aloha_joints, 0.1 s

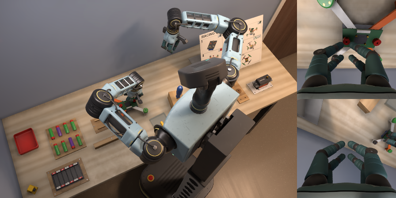R joints 91 68 -78 115 -84 102 132, 423 -280 270, 0 0 -100, -11 99 0, 5, tips 19 -11 131, 19 10 131, -19 10 131, -19 -11 131. L joints 102 8 -125 99 -93 52 160, 435 -12 75, 16 -6 -98, 36 93 0, 11, tips 19 14 131, 19 -14 131, -19 -15 131, -19 13 131. Torso joints 731. Base. Camera -140 521 1477, 31 -36 -88, -72 -69 3
[1.775, 0.145, -2.177, 1.720, -1.629, 0.912, 2.792, 0.10, 0.019, 0.014, 0.131, 0.019, -0.014, 0.131, -0.019, -0.015, 0.131, -0.019, 0.013, 0.131, 1.584, 1.187, -1.353, 2.009, -1.471, 1.774, 2.296, 0.05, 0.019, -0.011, 0.131, 0.019, 0.010, 0.131, -0.019, 0.010, 0.131, -0.019, -0.011, 0.131, 0.731, 0.000, 0.000, 0.000]

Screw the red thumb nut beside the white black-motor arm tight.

[1.775, 0.145, -2.177, 1.720, -1.628, 0.912, 2.792, 0.04, 0.019, 0.010, 0.131, 0.019, -0.009, 0.130, -0.019, -0.011, 0.130, -0.019, 0.009, 0.130, 1.584, 1.187, -1.353, 2.009, -1.471, 1.774, 2.296, 0.05, 0.019, -0.011, 0.131, 0.019, 0.011, 0.131, -0.019, 0.010, 0.132, -0.019, -0.010, 0.132, 0.731, 0.000, 0.000, 0.000]
